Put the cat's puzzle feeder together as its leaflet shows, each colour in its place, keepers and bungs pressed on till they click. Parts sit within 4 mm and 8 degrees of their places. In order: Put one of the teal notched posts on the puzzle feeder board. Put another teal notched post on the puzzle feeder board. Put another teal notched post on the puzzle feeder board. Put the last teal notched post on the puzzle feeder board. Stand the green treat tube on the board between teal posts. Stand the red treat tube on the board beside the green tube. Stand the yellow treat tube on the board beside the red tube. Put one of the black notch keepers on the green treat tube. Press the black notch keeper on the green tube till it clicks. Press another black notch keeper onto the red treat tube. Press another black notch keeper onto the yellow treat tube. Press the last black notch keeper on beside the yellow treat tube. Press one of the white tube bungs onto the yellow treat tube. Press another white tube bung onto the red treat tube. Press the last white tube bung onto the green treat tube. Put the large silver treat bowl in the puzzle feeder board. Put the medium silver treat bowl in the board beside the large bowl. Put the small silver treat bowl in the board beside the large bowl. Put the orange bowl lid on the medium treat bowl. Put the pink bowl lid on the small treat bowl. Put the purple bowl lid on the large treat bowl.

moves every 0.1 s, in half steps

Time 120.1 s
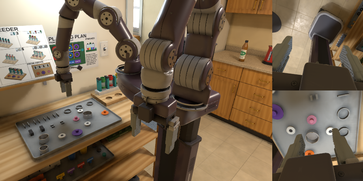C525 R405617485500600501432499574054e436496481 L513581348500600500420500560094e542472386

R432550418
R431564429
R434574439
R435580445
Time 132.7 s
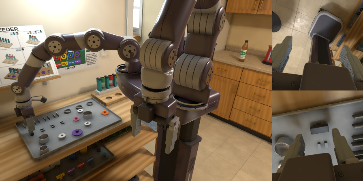C525 R368648451500600500432500574055e416541459 L513581348500600500420500560094e542472386

hold
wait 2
R503496501
hold
hold
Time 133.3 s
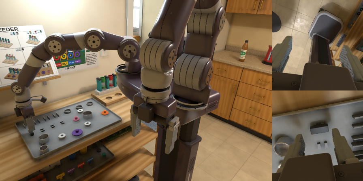C525 R368648451500600500432500574055e416541459 L513581348500600500420500560094e542472386

hold
R501516502
R500532504
R500536504
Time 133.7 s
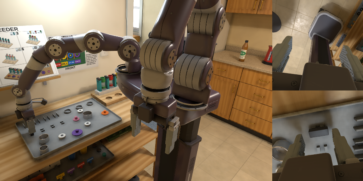C525 R367652451500600500432500574055e415544459 L513581348500600500420500560094e542472386

R499530503
R501518502
R503506501
R502500499
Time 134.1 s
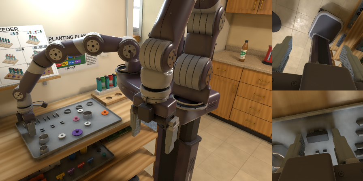C525 R367656452500600500432500574055e415549459 L513581348500600500420500560094e542472386

hold
hold
R503498501500502500460
R503498501500502500460
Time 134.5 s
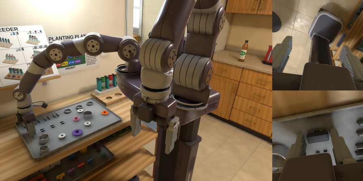C525 R367656451500600500433500574039e415549459 L513581348500600500420500560094e542472386

R503496501500500500460
R502496499500500500490
R503494501500500500490
R506478504500500500490
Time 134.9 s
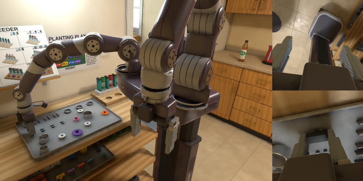C525 R367656451500600500433500574039e415549459 L513581348500600500420500560094e542472386

R513458509
R532438524
R553428539
R564420548
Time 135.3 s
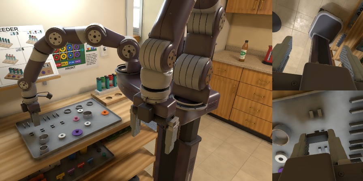C525 R373645456499600500433500574038e417533462 L513581348500600500420500560094e542472386

R568418551
R566418552
R567420554
R569424557
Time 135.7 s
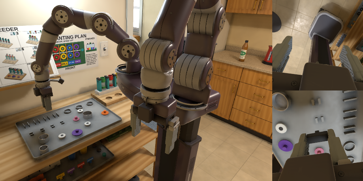C525 R388626468499600500433500574038e424512469 L513581348500600500420500560094e542472386

R571430563
R572442573
R573456584
R571474590502500499500
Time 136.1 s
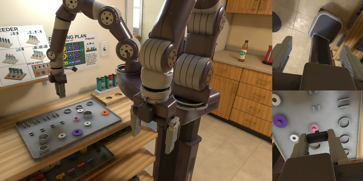C525 R403615484499600499433500574038e435498478 L513581348500600500420500560094e542472386

R569486593
R566494597
R565498599
R567500598
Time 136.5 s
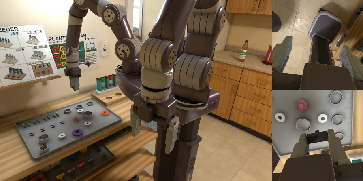C525 R416614504499600499433500574038e442494492 L513581348500600500420500560094e542472386

R566498597
R566498597504500498500
R566498597
R564498598
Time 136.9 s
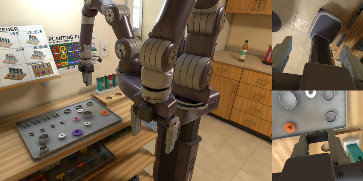C525 R429614524499600499433500574038e451494505 L513581348500600500420500560094e542472386

R565498599
R562500601
R556500604
R552498604
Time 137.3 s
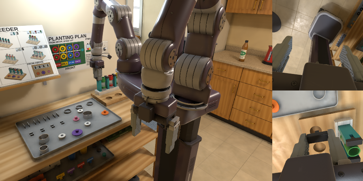C525 R441614546499600499433500574038e460496517 L513581348500600500420500560094e542472386

R547498608
R543498608
R538498608
R537498609
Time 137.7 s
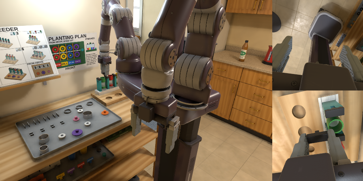C525 R449614569500600499433500574038e467502528 L513581348500600500420500560094e542472386

R537498605
R530498588
R523498564
R512500534
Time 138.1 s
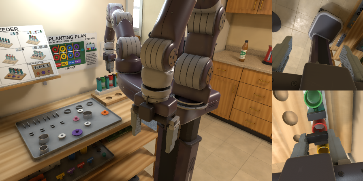C525 R455614585500600499433500574038e471510536 L513581348500600500420500560094e542472386

R504498512502498499500
hold
R501498497
B499500500
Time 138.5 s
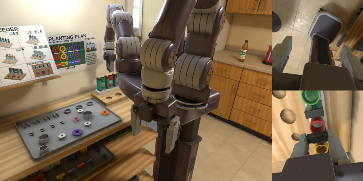C525 R455614586500600500432500573038e471510537 L513581348500600500420500560094e542472386

B491499500
B477497500
B463496500
B455495500
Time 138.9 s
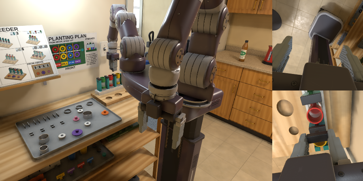C525 R460614591501600500432500573038e478511543 L518581353501600500420501560094e549472392

B454495500
B461496500
B473497500
hold
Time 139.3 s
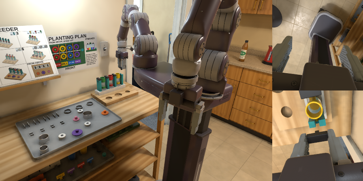C525 R475615604499600499432500573038e490510554 L534580366500600499420500560094e560472402

hold
hold
hold
hold
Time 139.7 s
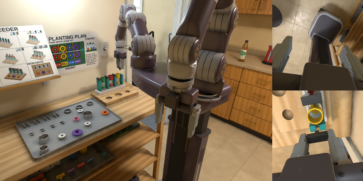C525 R473614602500600500432500573038e490511554 L531581364501600500420500560094e560472403

hold
hold
hold
hold
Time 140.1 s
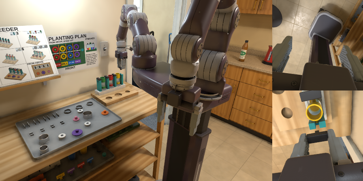C525 R474615603500600500432500573038e490511554 L532581365500600500420500560094e561472403

R496510493
R497520495
R498516496
hold
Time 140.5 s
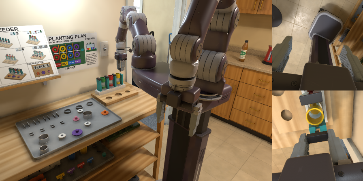C525 R473618603500600500432500573038e489513555 L532581365500600500420500560094e561472403

R501498497
hold
hold
hold
hold
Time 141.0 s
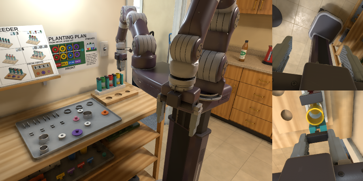C525 R473618602500600500432500573038e489512555 L532581365500600500420500560094e561472403

R500498496
hold
hold
hold
R503512501
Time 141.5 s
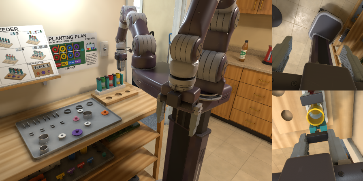C525 R473618602500600500432500573038e489512555 L532581365500600500420500560094e561472403

R504526504502502499500
R504530504
R501524502
R501520497
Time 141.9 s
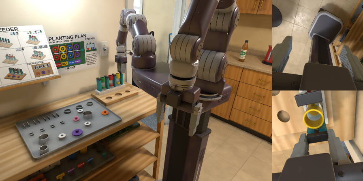C525 R474624603500600500433500574038e489517557 L532581365500600500420500560094e561472403

R501516497
R501508497
hold
R501502497
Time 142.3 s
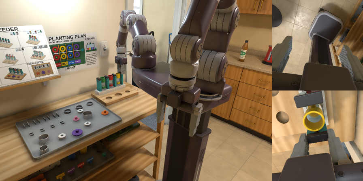C525 R474625603500600500433500574038e489518557 L532581365500600500420500560094e561472403

hold
hold
R501500497499500498514
R501494497499500498513
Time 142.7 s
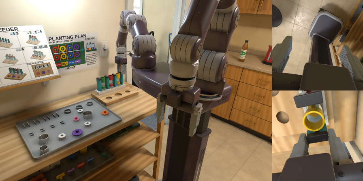C525 R474626603501600500433501574052e489518557 L532581365500600500420500560094e561472403

R498476492
R491456482502496499500
R472456453500490500500
R454468425500484500500
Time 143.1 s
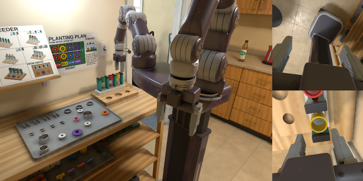C525 R470618597501600500429500571051e488512553 L532581365500600500420500560094e561472403

R443476408500482500500
R440478402500480500500
R440484402498480501500
R440488402498480501500
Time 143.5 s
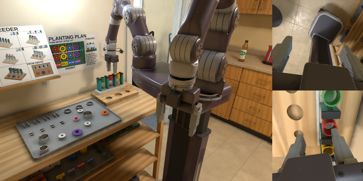C525 R457615577501600501420500560051e480502543 L532581365500600500420500560094e561472403

R442492402497480499500
R442494402498480501500
R440498402498480501500
R440500402498480501500
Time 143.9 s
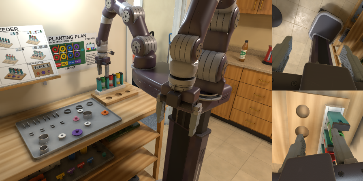C525 R445614557501600501412500548051e472498531 L532581365500600500420500560094e561472403

R439502401498480501500
R442506402498480501500
R440516402498478501500
R445530407498478501500
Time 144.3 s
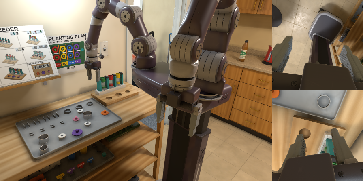C525 R434616540501600502407500536051e463498520 L532581365500600500420500560094e561472403

R448548414498478501500
R453564423498478501500
R459578431496480502500
R463586436497480504500
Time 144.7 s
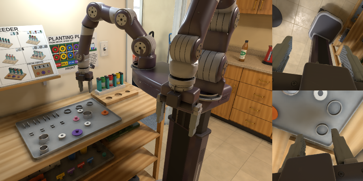C525 R423631522501600501402501519051e451509512 L532581365500600500420500560094e561472403

R465586439499480503500
R466586441499480503500
R471570452499484503500
R480550465499488503500
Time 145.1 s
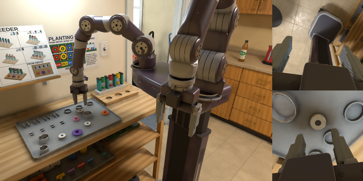C525 R416647511501600501400501507051e442524505 L532581365500600500420500560094e561472403

R490526480
R498510492
hold
R504498498500500500500
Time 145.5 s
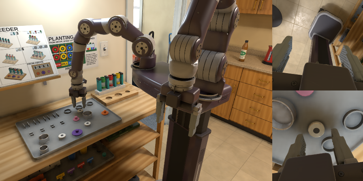C525 R415650509500600500400500505051e441528504 L532581365500600500420500560094e561472403

hold
R502498499
hold
hold
R504498503
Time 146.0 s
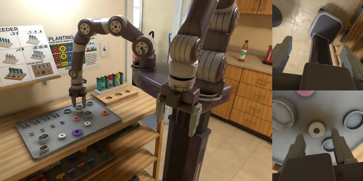C525 R415650509500600500400500505051e441528504 L532581365500600500420500560094e561472403

hold
hold
hold
R504512498
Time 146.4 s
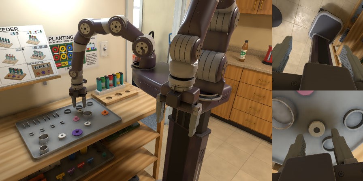C525 R415650510500600500400500505051e441528504 L532581365500600500420500560094e561472403

R504528496
R504532496
R504526498
R502514499
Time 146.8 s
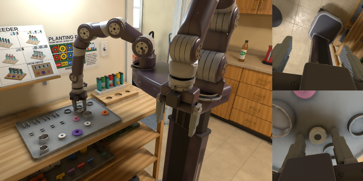C525 R416656509501600500400501505051e440533504 L532581365500600500420500560094e561472403

R504506498
R502500499
hold
R503498501
R503498501500500500460
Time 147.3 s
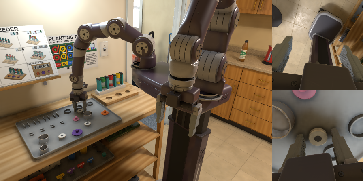C525 R416657509500600500400500505051e439534504 L532581365500600500420500560094e561472403

R502498499500500500460
R502498499500500500465
hold
R503494501
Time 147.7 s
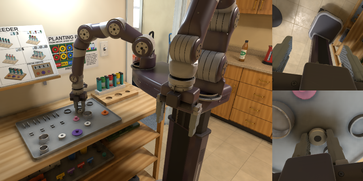C525 R416657509501600500400501505034e439534504 L532581365500600500420500560094e561472403

R504478504
R509458509501504502500
R518436522500510500500
R526422538500514500500
